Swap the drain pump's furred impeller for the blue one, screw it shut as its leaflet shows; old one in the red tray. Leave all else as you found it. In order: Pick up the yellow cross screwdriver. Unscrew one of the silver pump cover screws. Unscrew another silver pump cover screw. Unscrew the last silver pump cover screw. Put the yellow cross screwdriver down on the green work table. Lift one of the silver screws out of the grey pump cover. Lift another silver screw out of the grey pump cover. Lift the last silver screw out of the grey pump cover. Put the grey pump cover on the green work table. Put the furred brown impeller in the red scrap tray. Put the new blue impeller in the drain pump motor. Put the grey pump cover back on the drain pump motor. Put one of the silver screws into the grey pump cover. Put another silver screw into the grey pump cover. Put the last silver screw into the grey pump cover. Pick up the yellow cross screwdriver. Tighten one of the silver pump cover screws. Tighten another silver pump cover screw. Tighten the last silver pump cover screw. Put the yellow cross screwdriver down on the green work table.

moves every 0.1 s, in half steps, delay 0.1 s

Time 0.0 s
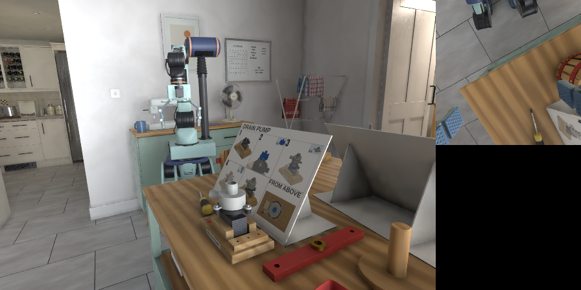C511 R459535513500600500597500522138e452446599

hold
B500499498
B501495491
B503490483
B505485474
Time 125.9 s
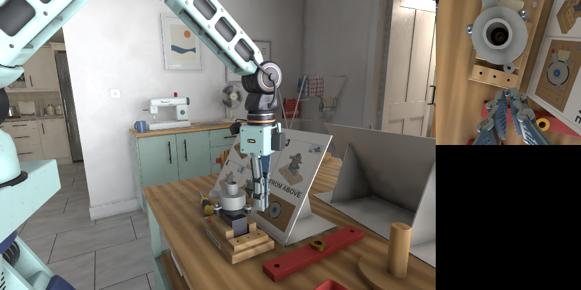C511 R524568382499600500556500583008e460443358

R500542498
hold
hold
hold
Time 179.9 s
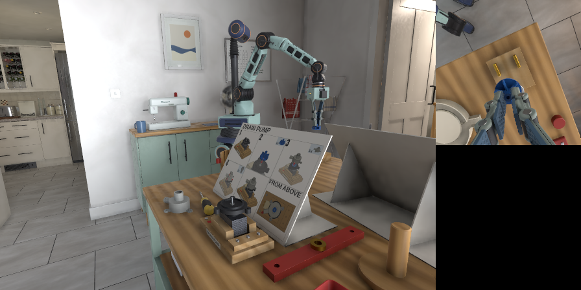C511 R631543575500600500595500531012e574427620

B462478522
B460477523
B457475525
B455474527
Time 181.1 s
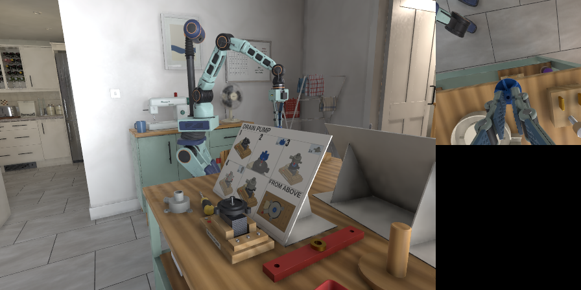C511 R581543587500600500584500554012e516427617

B439464536
B439464536
B437463537
B436462537
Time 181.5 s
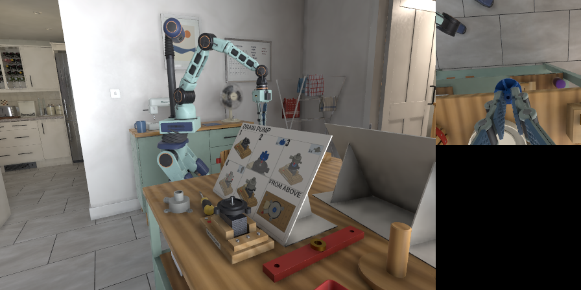C511 R559543589500600500578500563012e491427612

B435461538
B435461538
B435461538
B434461539
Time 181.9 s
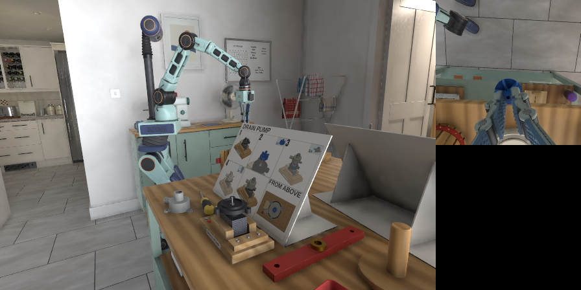C511 R535543588500600500570500571012e465427602

B434461539
B434461539
B434461539
B434461539
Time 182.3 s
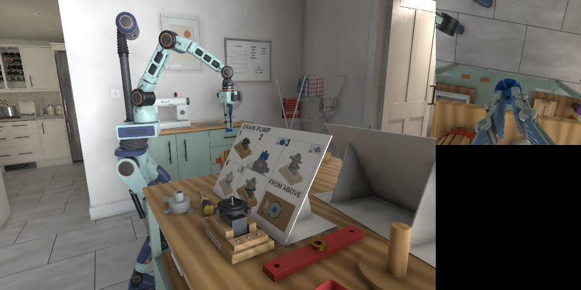C511 R512543584500600500561500579012e440427590

B435461538
B435461538
B437463537
B438464536
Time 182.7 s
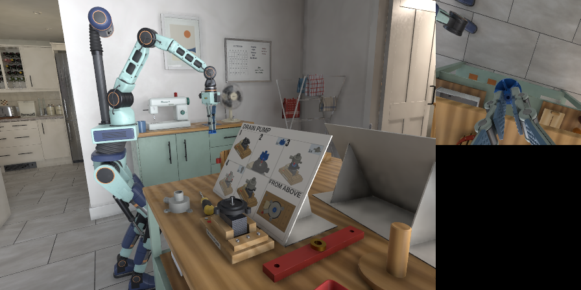C511 R489543577500600500552500586012e417427575

B439464536
B440464535
B442466534
B444467533
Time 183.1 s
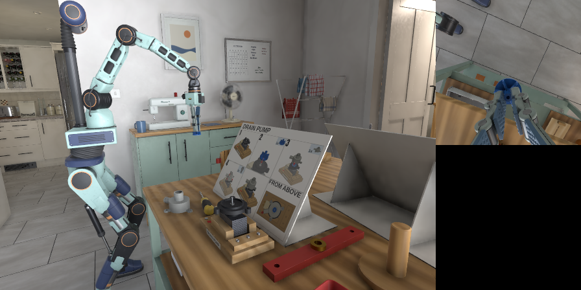C511 R468543569500600500542500591012e397427559

B444467533
B445468532
B448470530
B451471529
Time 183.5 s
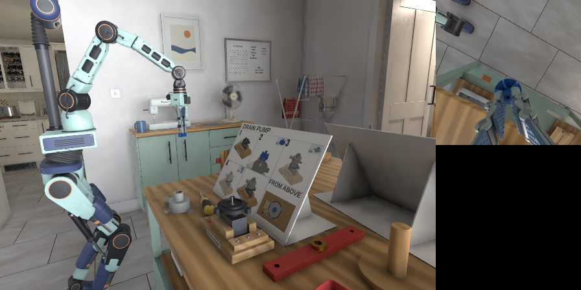C511 R451543559500600500533500594012e381427543

B452472528
B454474527
B457475525
B460477523
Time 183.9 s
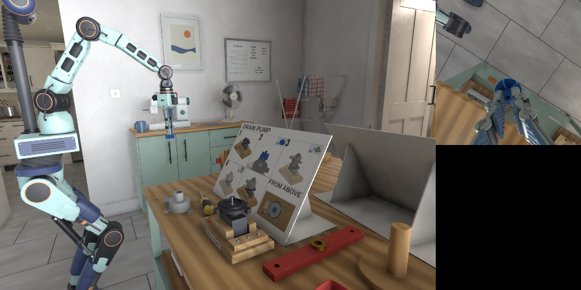C511 R437543550500600500525500597012e368427527

B463479522
B465480521
B468482518
B471483516
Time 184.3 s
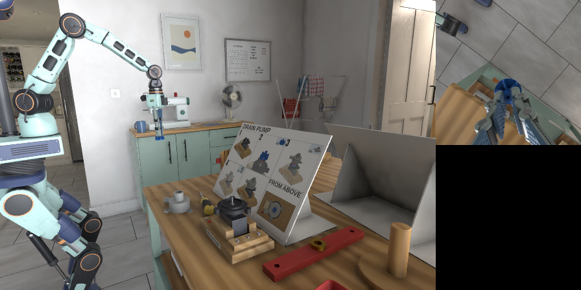C511 R426543542500600500519500598012e359427514

B473485516
B477487514
B479488512
B482490510
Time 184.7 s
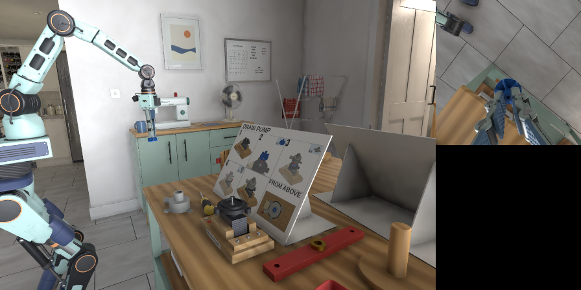C511 R419543536500600500515500599012e353427505

B485492508
B489494506
B493496505
B496497503
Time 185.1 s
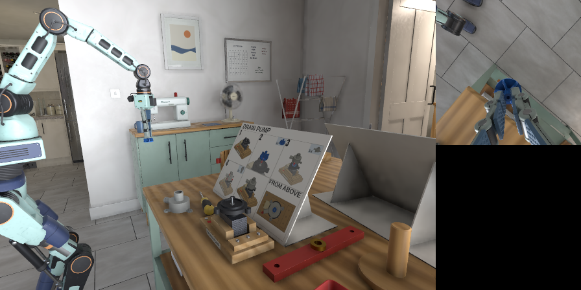C511 R416543533500600500512500599012e350427499

hold
hold
hold
hold
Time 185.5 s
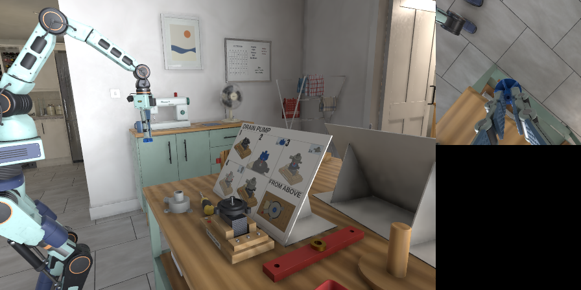C511 R416543532500600500512500599012e349427498

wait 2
B500498500
B500496499
B500493498
B500491497
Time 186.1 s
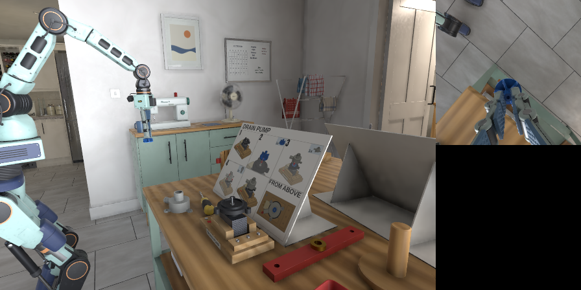C511 R416543532500600500512500599012e350427498

B501488496
B501486496
B501484495
B500482494
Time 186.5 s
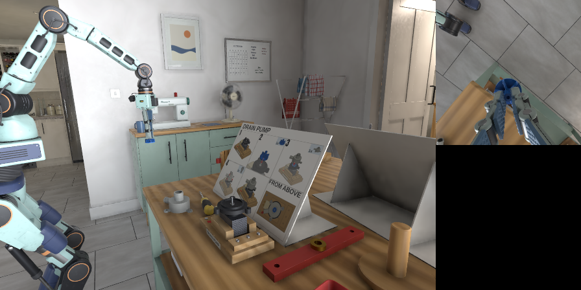C511 R420543527500600500513500599012e353427493

B500479494
B500476493
B501475492
B501473492
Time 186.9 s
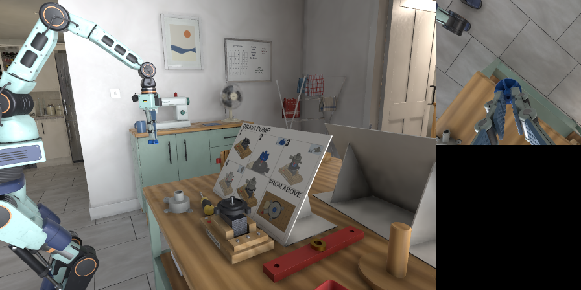C511 R427543518500600500515500599012e359427486

B501471492
B501469491
B501468490
B501466490
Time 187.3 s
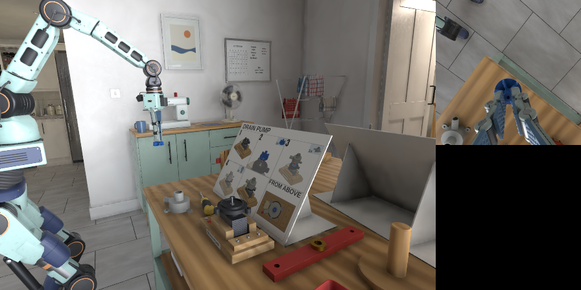C511 R436543505500600500517500598012e368427475

B501465490
B500463489
B500463488
B501462488
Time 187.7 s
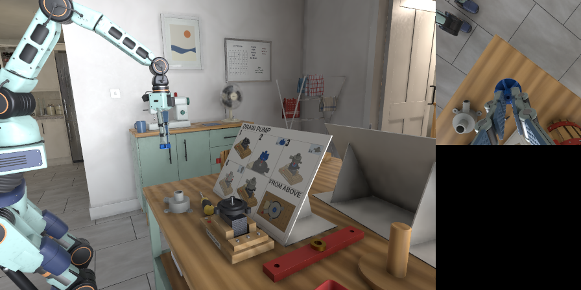C511 R446543489500600500521500598012e377427461

B501462489
B501460489
B501460488
B501460488
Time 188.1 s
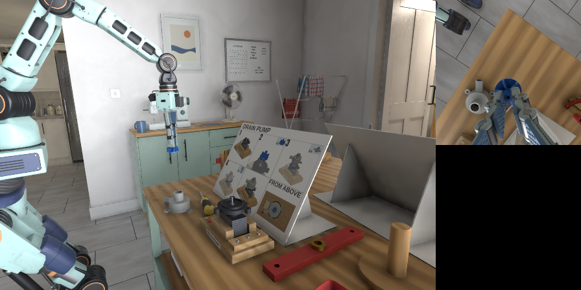C511 R457543471500600500524500597012e388427445

B501460488
B501460488
B501460488
B501460488
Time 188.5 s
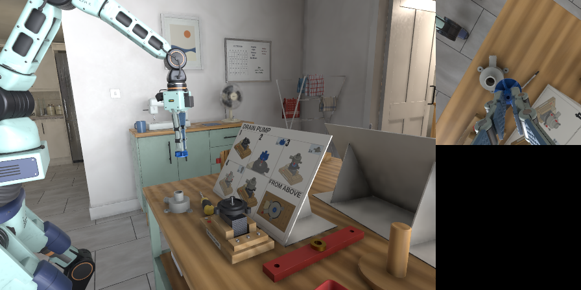C511 R468543452500600500528500596012e398427429

B501461488
B501462488
B501463489
B500464489
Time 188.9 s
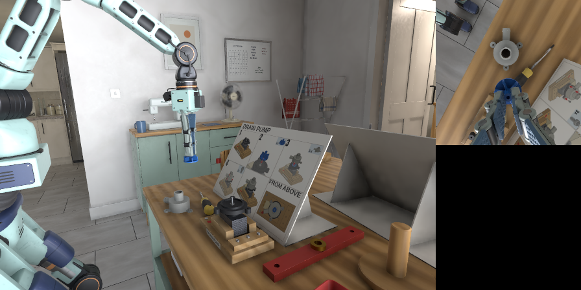C511 R479543432500600500531500595012e407427412

B500464489
B501466490
B501466490
B501469491
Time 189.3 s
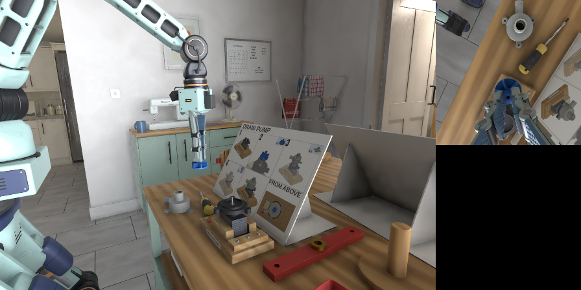C511 R487543415500600500534500594012e415427396

B501470491
B501473492
B501474492
B500476493
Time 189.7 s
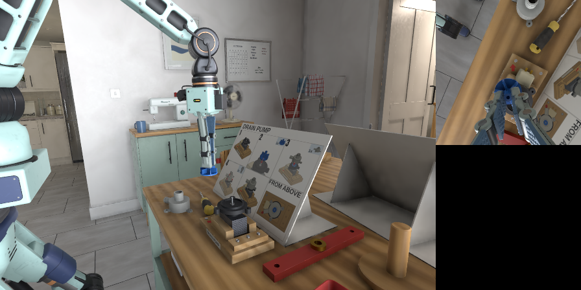C511 R494543400500600500537500593012e421427383

B500478493
B501480494
B501483495
B500485496
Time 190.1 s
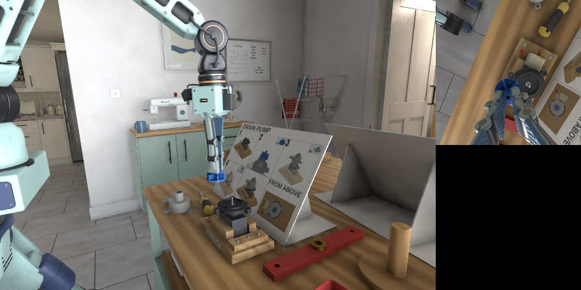C511 R498543388500600500539500592012e425427374

B500487496
B500490497
B501492498
B500495498
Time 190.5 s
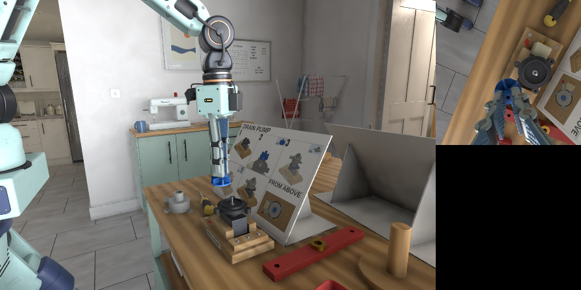C511 R501543382500600500540500592012e427427368

hold
hold
hold
hold
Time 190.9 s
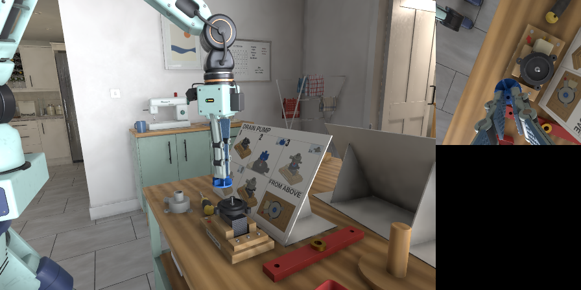C511 R501543380500600500540500592012e428427366

hold
R512500536
R523502570
R527518580
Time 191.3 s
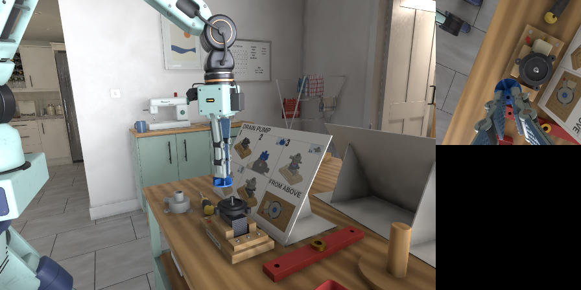C511 R502543383500600501540499592012e429427367

R525538568
R514562538
R506574514
R500552502500500498500
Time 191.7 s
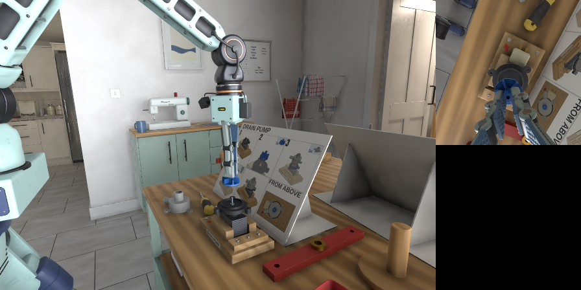C511 R507550397499600500540501592012e437434374

hold
hold
hold
R502504500
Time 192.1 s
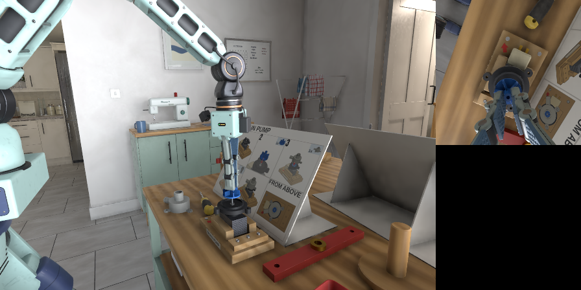C511 R507557397500600500540500592012e439436375

R502510500
R502512500
R502512500
R500508500
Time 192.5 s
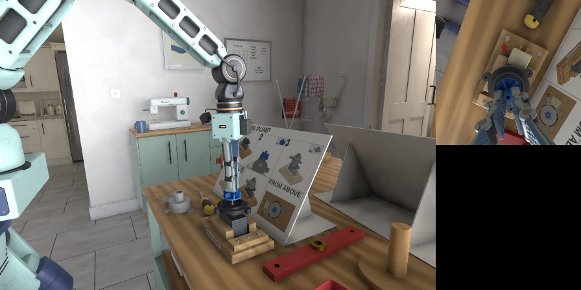C511 R507559397500600500540500592012e440437375

hold
hold
hold
R500508500
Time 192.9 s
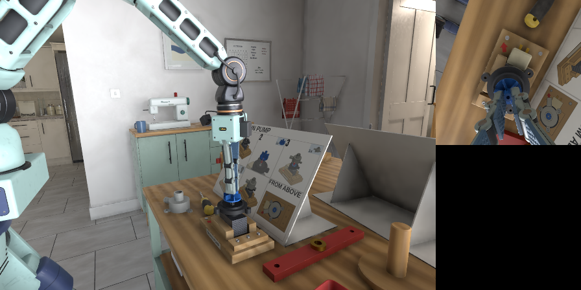C511 R507560397500600500540500592012e441437375

R500516500
R500518500
R500516500
hold
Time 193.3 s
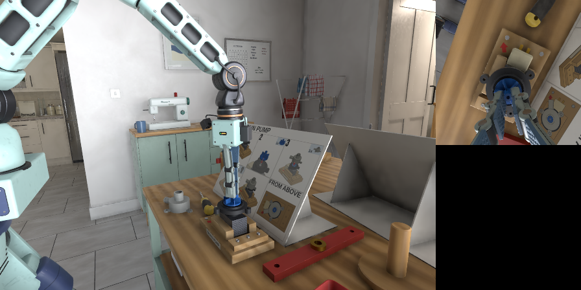C511 R507563397500600500540500592012e442438375

R500504498
hold
hold
R500502500500500500523
hold
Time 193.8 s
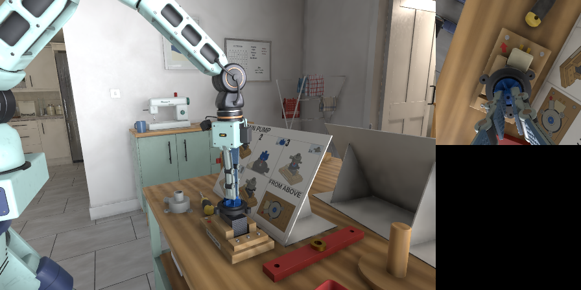C511 R507563397500600500540500592012e442439375

hold
hold
hold
hold
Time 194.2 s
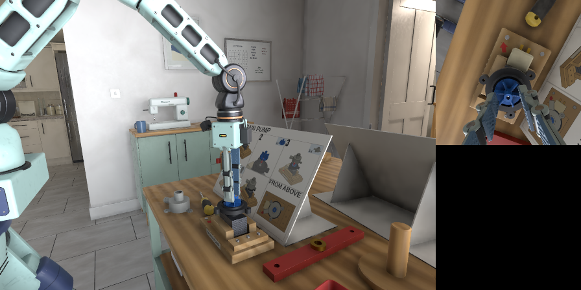C511 R507563397500600500540500592035e442439375

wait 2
R488464514500502500540
R470434530500504500540
R445448553500506500540
R429484571500508502540e464470528
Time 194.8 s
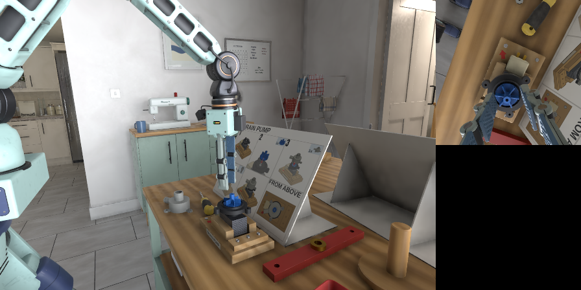C511 R503555401501600500542500591046e438434376

R421500583500510502540e466476532
R419500583500510500529e466478536
R421500579500508500500
R423500579500508502500
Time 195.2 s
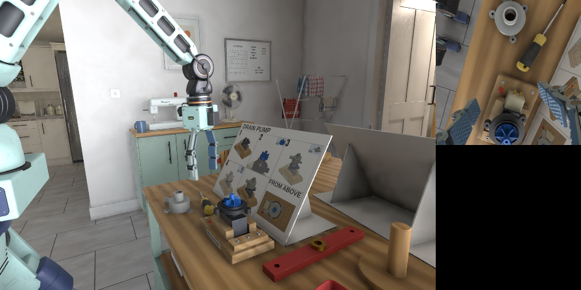C511 R486554419501600500548500588095e429428383

R421500579500510502500
R421504581500510500500
R431526569500508500500
R443552555500506502500
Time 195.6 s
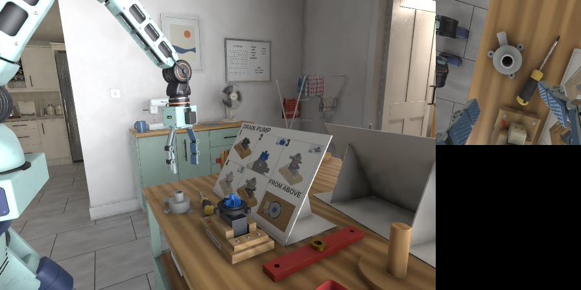C511 R470555436501600499554500584095e422425392

R470582532
R490596510
R500564500502500500500
R500522498
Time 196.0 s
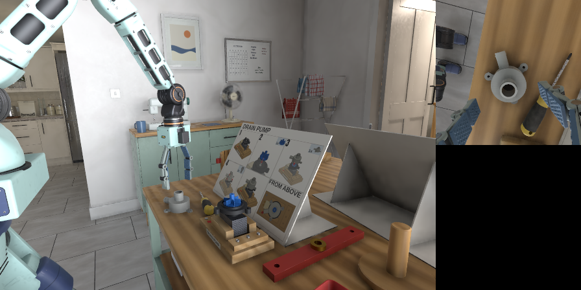C511 R464572442499600499556501583095e427432402

hold
hold
hold
hold
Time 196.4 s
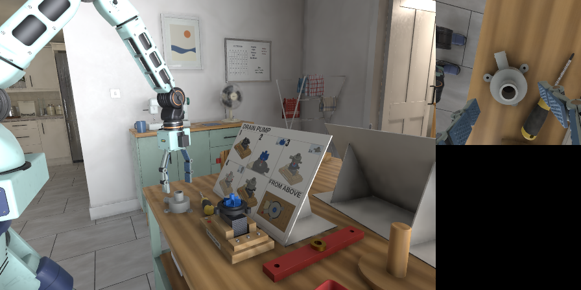C511 R464573442500600500556500583095e428433403

R502524500
R502550500
R502554500e528532518
R500542500e522526514
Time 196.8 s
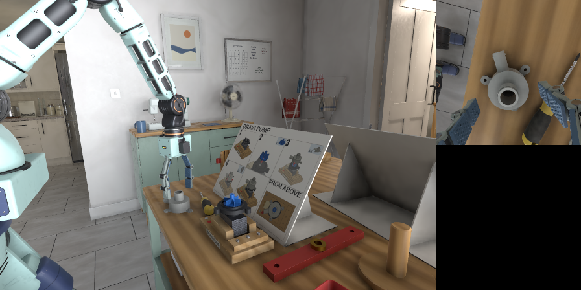C511 R464580442499600500556500583095e431436405

R500538500e516522514
R500534500e512520514
R500520500e508512508
Re502504502
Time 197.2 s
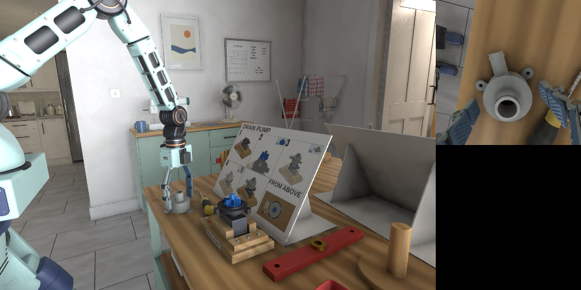C511 R464587442500600500556500583095e435441408

R500500500
hold
R500500500500502500460
R500500500500502500460
R500500500500500500460
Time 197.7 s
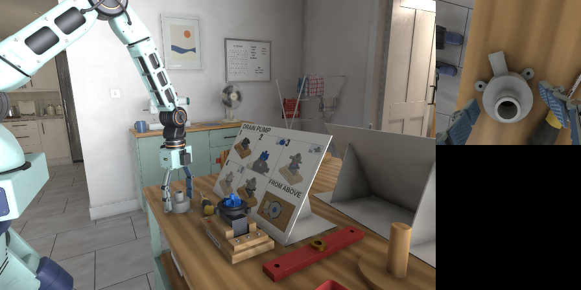C511 R464587442500600500556500583095e435442408

R500500500500500500460
R500500500500500500460
R500500500500500500490
R500500500500500500490
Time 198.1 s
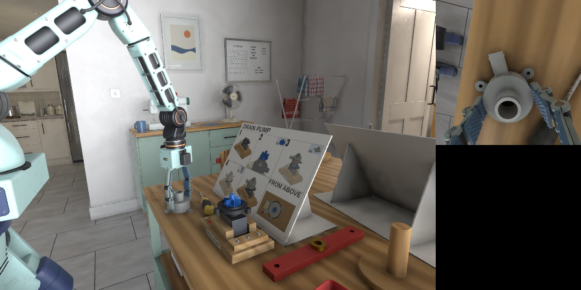C511 R464587442500600500556500583070e435442408

R500500500500500500490
hold
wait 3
R500476500
R500448500
